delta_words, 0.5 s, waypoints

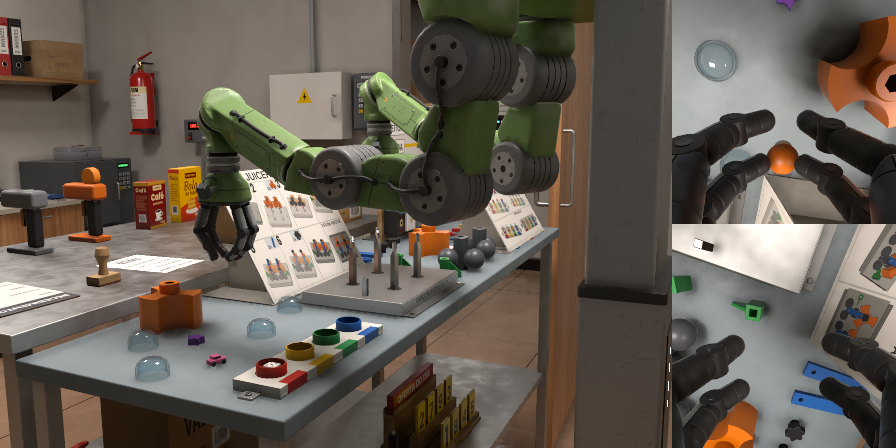R 104 195 1706, 0 100 0, -99 0 15, 53, tips 18 -35 147, 18 35 147, -18 35 146, -18 -35 146. L -205 244 1274, 0 100 1, -94 -1 33, 14, tips 19 16 145, 18 -14 145, -18 -17 147, -18 16 146. Base. Camera 1241, 0 15 99, 100 2 0

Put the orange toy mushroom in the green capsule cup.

R right 0 tipaway 0 open 1t500499500i500500500m500500500r500500500 L right 37 down 1 near 66 tipnear 1 tipright 1 close 1t500500500i500500500m500503499r500497499 B500500500
